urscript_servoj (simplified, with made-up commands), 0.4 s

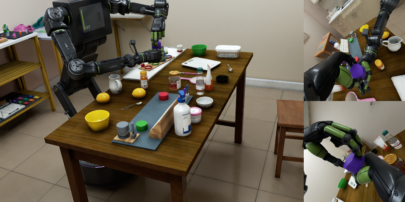R joints 41 13 -74 88 44 1 89, 425 211 961, -26 97 0, 97 26 0, 0, tips 17 47 117, 22 53 126, 5 38 119, -12 47 122, -28 82 110. L joints 60 53 -49 114 85 -75 -8, 439 158 1011, -1 0 -100, -47 88 1, 44, tips 18 -15 124, 24 -75 125, 5 -74 125, -10 -43 56, -22 -42 51. Torso joints 438. Base. Camera 1586 -1137 1514, -61 65 -45, 75 65 -9
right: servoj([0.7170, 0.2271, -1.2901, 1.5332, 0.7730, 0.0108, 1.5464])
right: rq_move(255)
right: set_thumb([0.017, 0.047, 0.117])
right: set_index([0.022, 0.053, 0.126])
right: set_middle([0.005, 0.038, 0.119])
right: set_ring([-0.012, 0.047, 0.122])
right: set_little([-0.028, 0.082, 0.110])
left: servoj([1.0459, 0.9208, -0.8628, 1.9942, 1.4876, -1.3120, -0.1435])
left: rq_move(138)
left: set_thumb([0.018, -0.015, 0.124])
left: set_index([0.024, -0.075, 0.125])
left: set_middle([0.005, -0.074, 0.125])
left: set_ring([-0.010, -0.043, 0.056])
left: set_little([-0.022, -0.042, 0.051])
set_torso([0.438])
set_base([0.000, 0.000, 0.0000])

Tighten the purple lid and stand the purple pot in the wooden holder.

right: servoj([0.7197, 0.2279, -1.2947, 1.5327, 0.7779, 0.0150, 1.5459])
right: set_thumb([0.020, 0.071, 0.104])
right: set_index([0.018, 0.019, 0.107])
right: set_middle([0.005, 0.034, 0.117])
right: set_little([-0.028, 0.081, 0.110])
left: servoj([1.0772, 0.8364, -0.8561, 1.8056, 1.7268, -1.4529, -0.6496])
left: rq_move(179)
left: set_thumb([0.018, -0.062, 0.107])
left: set_index([0.021, -0.050, 0.118])
left: set_middle([0.005, -0.051, 0.116])
left: set_ring([-0.010, -0.043, 0.055])
left: set_little([-0.021, -0.042, 0.051])
set_base([0.000, 0.000, 0.0001])
